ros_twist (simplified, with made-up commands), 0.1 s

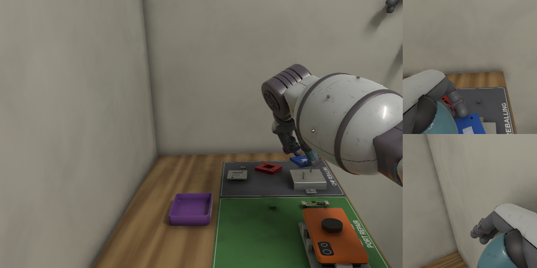R 679 -157 399, 25 73 -64, 96 -10 26, 119, tips 21 -14 152, 30 130 154, 6 130 155. L 828 140 60, -21 -31 -93, -85 53 2, 29, tips 25 -24 136, 25 -92 136, 9 -55 78. Camera 402 949 397, 66 -70 -28, -74 -67 -6

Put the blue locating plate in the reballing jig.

right_twist: {linear: {x: 0.000, y: 0.000, z: 0.000}, angular: {x: 0.00, y: 0.00, z: 0.00}}
right_gripper: {position: 0.119}
right_thumb: {thumb_x: 0.000, thumb_y: 0.000, thumb_z: 0.000}
right_index: {index_x: 0.000, index_y: 0.000, index_z: 0.000}
right_middle: {middle_x: 0.000, middle_y: 0.000, middle_z: 0.000}
left_twist: {linear: {x: -0.024, y: -0.011, z: -0.010}, angular: {x: -0.02, y: 0.05, z: -0.72}}
left_gripper: {position: 0.014}
left_thumb: {thumb_x: 0.000, thumb_y: 0.000, thumb_z: 0.000}
left_index: {index_x: 0.000, index_y: 0.000, index_z: 0.000}
left_middle: {middle_x: 0.000, middle_y: 0.000, middle_z: 0.000}
